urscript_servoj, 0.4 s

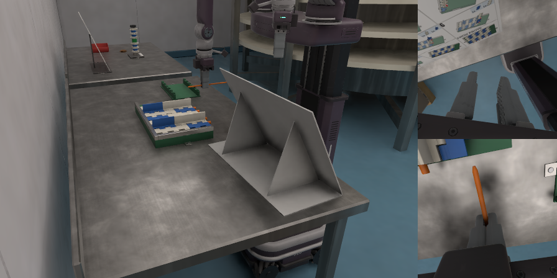R joints -8 36 50 91 0 2 8, 357 -146 102, -1 0 -100, 1 -100 0, 5. L joints 19 14 4 148 2 15 130, 269 258 311, -1 -1 -100, -49 -87 1, 30. Torso joints 910. Base. Camera 856 1133 520, -34 -83 -44, -93 38 0
servoj([-0.1422, 0.6364, 0.8768, 1.5892, 0.0018, 0.0434, 0.1349]) # right
rq_move(242) # right
servoj([0.3274, 0.2375, 0.0659, 2.5810, 0.0312, 0.2651, 2.2668]) # left
rq_move(174) # left
set_torso([0.910])
set_base([0.000, 0.000, 0.0000])

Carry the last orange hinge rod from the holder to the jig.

servoj([-0.1925, 0.6649, 0.9530, 1.4796, 0.0057, 0.0482, 0.1817]) # right
rq_move(255) # right
servoj([0.3287, 0.2425, 0.0677, 2.5805, 0.0343, 0.2588, 2.2630]) # left
set_torso([0.911])
set_base([0.000, 0.000, 0.0003])
